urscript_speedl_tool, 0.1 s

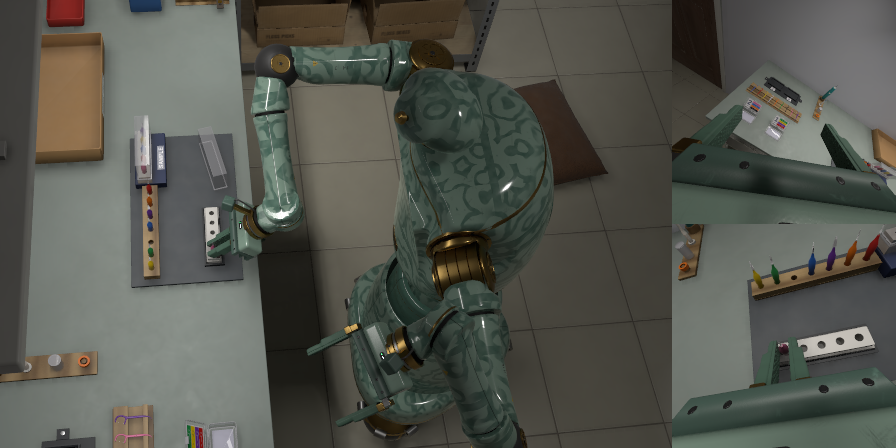R -123 1746 945, -70 71 -8, -12 0 99, 14. L 103 1376 506, -81 53 -25, -40 -20 89, 110. Base. Camera 2573, 7 86 50, 100 -8 0

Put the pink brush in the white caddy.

speedl(in_tool([0.006, -0.001, -0.015, 0.00, 0.00, 0.00]), a=5) # right
rq_move(223) # right
speedl(in_tool([0.000, 0.000, 0.000, 0.00, 0.00, 0.00]), a=5) # left
rq_move(0) # left
set_base([0.000, 0.000, 0.00])
